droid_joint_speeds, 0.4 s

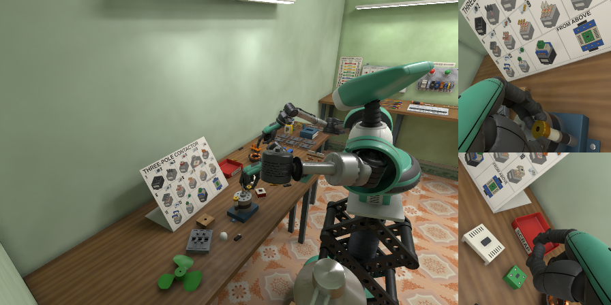R joints 56 52 -37 122 57 -86 30, 492 -168 999, 0 -1 -100, 94 34 0, 0, tips 33 78 94, 29 110 121, 5 40 64, -10 37 58, -22 37 55. L joints 107 37 -111 118 51 -94 108, 487 133 918, 4 17 -99, -90 -43 -11, 15, tips 14 -30 124, 25 -61 126, 6 -60 125, -10 -43 56, -22 -41 51. Torso joints 242. Base. Camera 113 1028 1578, 42 -79 -44, -89 -45 -4

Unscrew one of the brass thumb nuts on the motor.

[-0.01, 0.00, 0.00, 0.00, -0.01, 0.01, 0.00, 1.00, 0.000, 0.000, 0.000, 0.000, 0.000, 0.000, 0.000, 0.000, 0.000, 0.000, 0.000, 0.000, 0.000, 0.000, 0.000, 0.19, -0.74, -0.31, -0.88, 1.19, -0.48, 1.76, 1.00, 0.000, 0.000, 0.000, 0.000, 0.000, 0.000, 0.000, 0.000, 0.000, 0.000, 0.000, 0.000, 0.000, 0.000, 0.000, 0.002, 0.000, 0.000, 0.000]
